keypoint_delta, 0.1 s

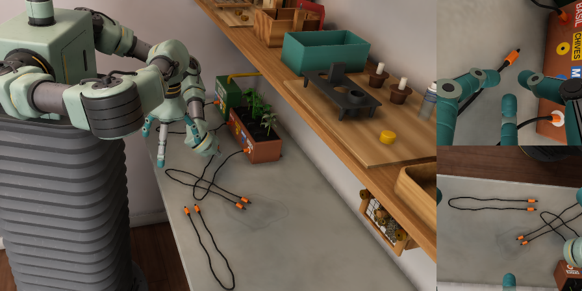R -88 615 910, 0 100 0, 12 0 99, 142, tips 0 -82 147, 71 41 147, -71 41 147. L 40 905 1339, 22 62 75, 18 -78 60, 23, tips 0 19 146, 17 -10 147, -17 -10 147. Base. Camera 1765, 4 56 83, 100 -7 0

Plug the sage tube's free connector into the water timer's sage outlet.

R500500500 L509518534500503496502496502t500500500i500500500m500500500 B500500500
